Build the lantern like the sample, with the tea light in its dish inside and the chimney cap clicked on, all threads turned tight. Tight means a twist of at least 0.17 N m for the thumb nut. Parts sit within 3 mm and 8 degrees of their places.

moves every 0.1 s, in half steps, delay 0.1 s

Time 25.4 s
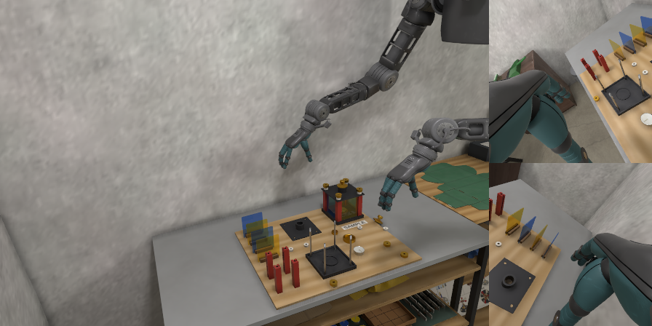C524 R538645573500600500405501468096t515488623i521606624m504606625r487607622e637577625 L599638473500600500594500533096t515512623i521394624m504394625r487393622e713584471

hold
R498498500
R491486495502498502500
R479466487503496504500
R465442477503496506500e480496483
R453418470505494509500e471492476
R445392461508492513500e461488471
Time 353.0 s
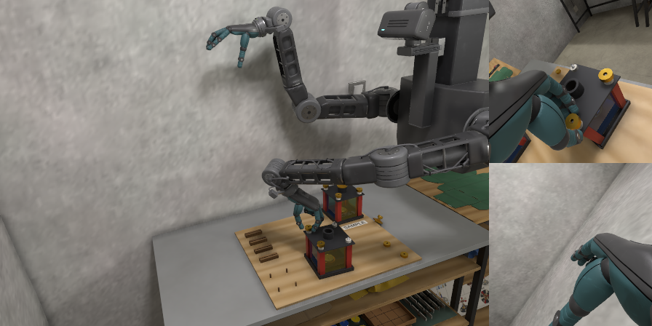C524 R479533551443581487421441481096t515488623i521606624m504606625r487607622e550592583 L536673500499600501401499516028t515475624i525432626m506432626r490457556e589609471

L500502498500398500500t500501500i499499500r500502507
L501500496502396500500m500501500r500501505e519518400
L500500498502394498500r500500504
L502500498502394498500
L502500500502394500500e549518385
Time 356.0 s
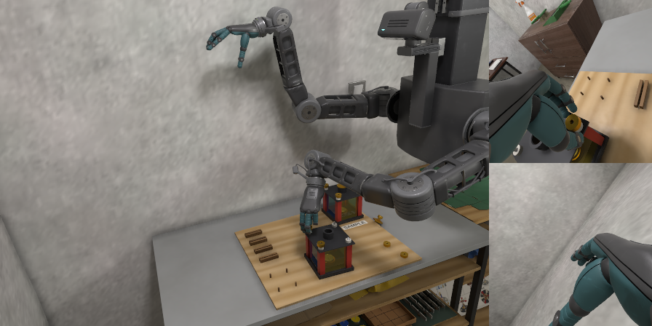C524 R479533551443581487421441481096t515488623i521606624m504606625r487607622e550592583 L536673500500600501537499593032t515477624i523429625m506430625r490460566e597622449

hold
hold
Lt500498500i500502500m500502500
Lt500495500i500505500m500505500
Lm500505500
Lt500496500i500505500m500505500
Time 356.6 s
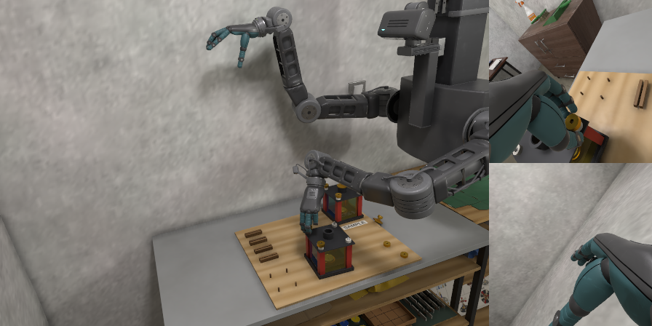C524 R479533551443581487421441481096t515488623i521606624m504606625r487607622e550592583 L536673500500600501537499593029t515475624i523431625m506431625r490460566e596620448

Lt500496500i500505500m500505500
Lt500496500i500505500m500505500
Lt500496500i500501500m500500499
Lt500496499i500502499m500503499
Lt501490497i499505498m500506497r500500498
Lt501484495i499509497m500510497r500500497
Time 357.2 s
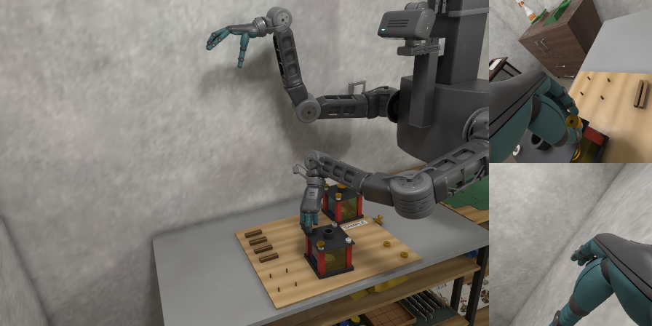C524 R479533551443581487421441481096t515488623i521606624m504606625r487607622e550592583 L536673500500600501537499593019t516470624i524436625m506436626r490460565e596620448

hold
L500500502500530500500t501484495i499510498r500500497e499464474
L500500500500572500500m499509496r500500497
L502500498500600500500m499510496
L502500498500606500500i498508497r500499497
L502500500500606500500
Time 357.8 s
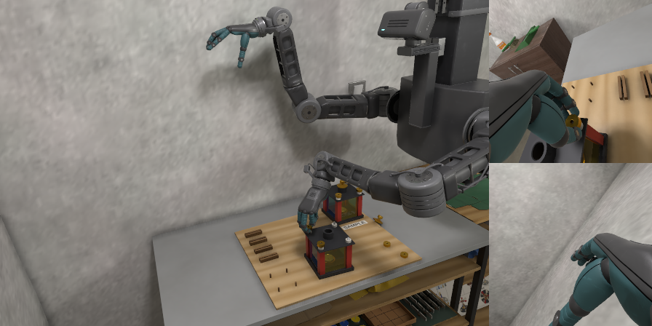C524 R479533551443581487421441481096t515488623i521606624m504606625r487607622e550592583 L536673500500600500572500569017t516469624i524438626m506437625r490460561e599614438

L500502500502606500500e546476423
L500502498502606500500m500508497r500499498
L502500498502604500500
L500500498502594500500e529474461
L500502498502582500500r500499498
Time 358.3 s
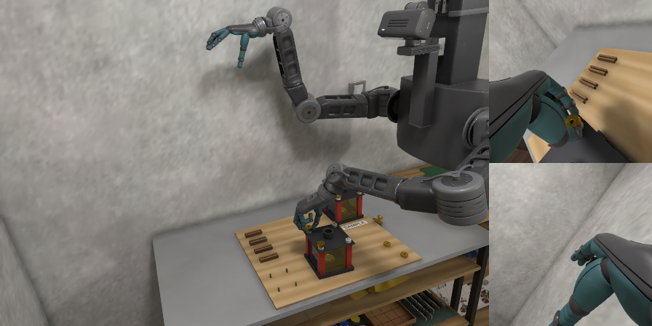C524 R479533551443581487421441481096t515488623i521606624m504606625r487607622e550592583 L536673500500600500598500481017t516469624i524437625m506437625r490458557e610608420

L500502498500574500500
L500502500500570500500
L498500500500568500500
L498500500500566500500
L498500500500570500500e493558519
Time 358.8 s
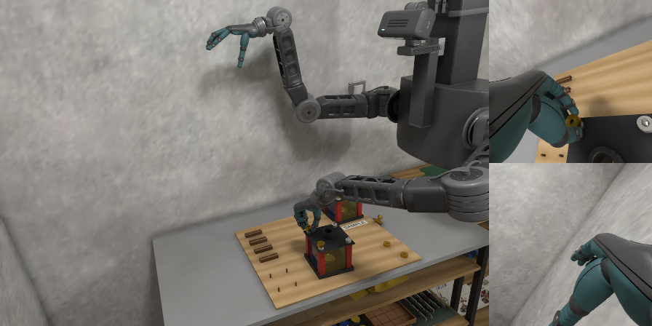C524 R479533551443581487421441481096t515488623i521606624m504606625r487607622e550592583 L536673500500600500564500423017t516469624i524437625m506438625r490457555e612604418

L498500500500580500500e487582537
L498502500500588500500
L498502500500596500500
L498500500500604502500
L498502500500608502500t498484495
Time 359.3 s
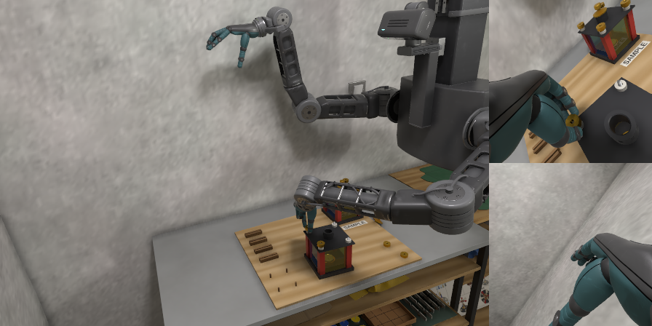C524 R479533551443581487421441481096t515488623i521606624m504606625r487607622e550592583 L536673499501600501496501400017t517469624i524437625m506438625r490457555e606618428

L498502500498608502500e442476607
L500500502498608502500
L498500502498608502500
L500502502496608501500
L500500502496608501500e478474604
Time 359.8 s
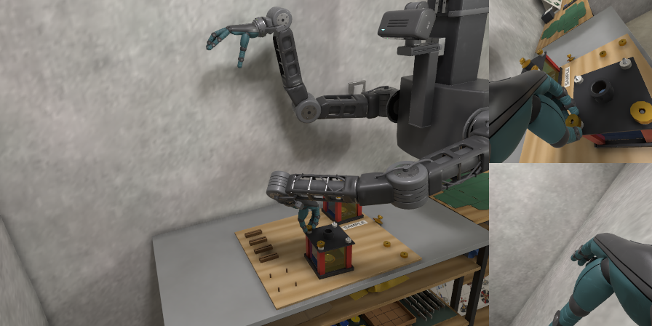C524 R479533551443581487421441481096t515488623i521606624m504606625r487607622e550592583 L536673500500600502415501447017t516469624i524437625m506438625r490457555e593614455

L500500500496608501500
L500500500498600502500t499488496i499507498m500506498
L500500500498564502500t500496499i500502499m500502499
Lt500501500i500499500m500499500
L500500500496502501500t500503500i500496500m500497500
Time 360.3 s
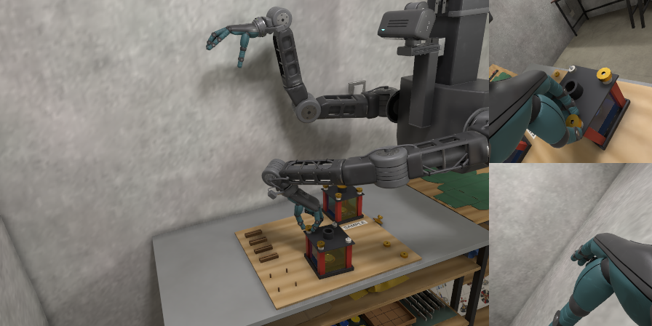C524 R479533551443581487421441481096t515488623i521606624m504606625r487607622e550592583 L536673500501600502404500527017t516470624i524437625m506438625r490457555e590610471

L498500500498490500500t500504500i500495500m500495500e501494504
L498500500498456500500t499506500i500493500m500492500r500502505
L498500498500418500500i500496500m500494500r500501505
L501502496500396500500t499503500m500497500r500501505
L501500496500392500500r500501506e512516407
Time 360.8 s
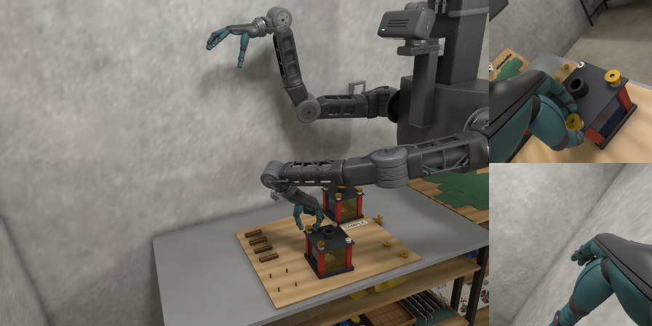C524 R479533551443581487421441481096t515488623i521606624m504606625r487607622e550592583 L536673500500600501400500499031t516476624i524430625m506430625r490459559e590610470

L500500498500394500500
L498500498500394500500r500501504e533514385
L500500498502392500500r500500502
L502500498502392500500
L502500498502392500500e558510395
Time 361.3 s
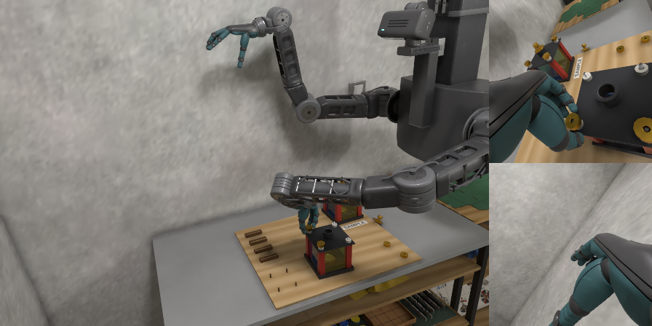C524 R479533551443581487421441481096t515488623i521606624m504606625r487607622e550592583 L536673500500600499444500417033t515477624i524430625m506429625r490460565e597615443

L502500500502394500500
L502498500502402500500
L502498502502410500500e540474441
L502498502502418500500
L502500500502424500500
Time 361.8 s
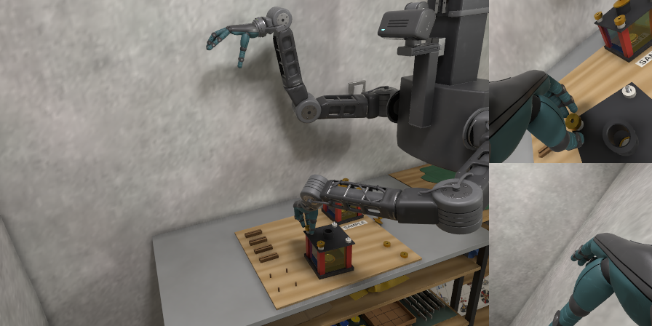C524 R479533551443581487421441481096t515488623i521606624m504606625r487607622e550592583 L536673499501600500532500405033t515477624i524430625m506429625r490460566e610614421

L502500500502428500500e517488480
L504500502500428500500
L502500502500426500500
L500500502500424500500
L498500502500414500500
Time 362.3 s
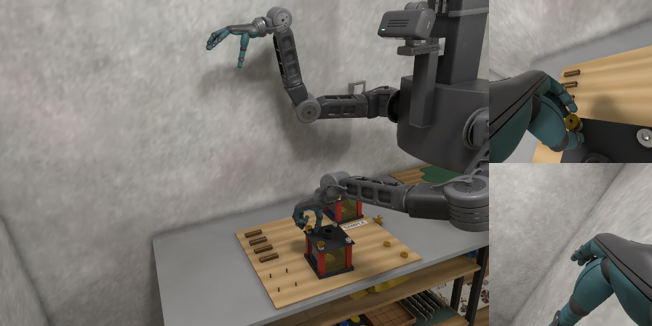C524 R479533551443581487421441481096t515488623i521606624m504606625r487607622e550592583 L536673500500600500584500445033t515477624i524430625m506429625r490460566e613610417

L500500502500402500500
L498498502500394500500e461522553
L500500502500392500500
L498500502500392500500
L500500502500392500500e456528587
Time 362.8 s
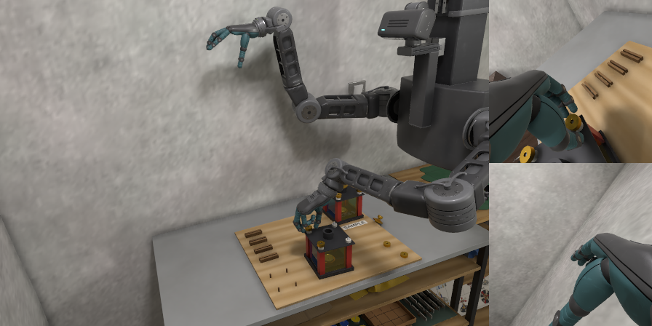C524 R479533551443581487421441481096t515488623i521606624m504606625r487607622e550592583 L536673500500600501596500529033t515477624i524430625m506429625r490460566e606616427

L500500502498392498500
L500500502498394498500e460500590
L502502502498424498500e470482563
L500498500498464500500
hold
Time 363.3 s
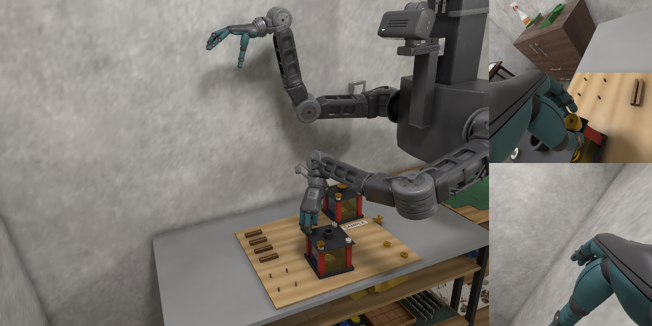C524 R479533551443581487421441481096t515488623i521606624m504606625r487607622e550592583 L536673500499600501538499593033t515477624i524430625m506429625r490460566e596619448

hold
hold
hold
L498502500e498492500
Lt500495500i500505500m500505500e496486499
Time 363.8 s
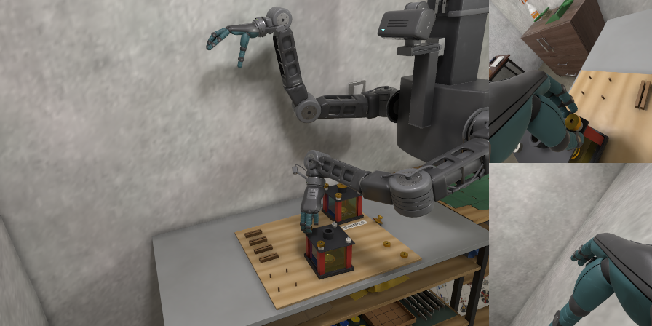C524 R479533551443581487421441481096t515488623i521606624m504606625r487607622e550592583 L536673500499600501534500594033t515477624i524430625m506429625r490460566e596619449

hold
L498498500t500495500m500505500
Lt500496500i500505500m500505500
Lt500496500i500505500m500505500
Lt500496500i500505500m500501500
